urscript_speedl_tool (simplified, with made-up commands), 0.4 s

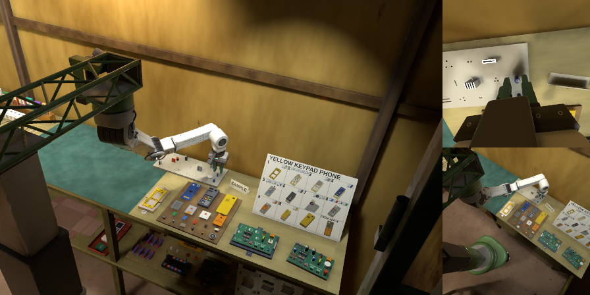R 61 1178 1496, 4 99 13, 95 0 -31, 24. Base. Camera 2084, 4 57 82, 100 -7 0

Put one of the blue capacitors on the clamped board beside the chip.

speedl(in_tool([-0.004, 0.000, 0.020, 0.00, 0.00, -0.03]), a=5)
rq_move(189)
set_base([0.000, 0.000, 0.000])
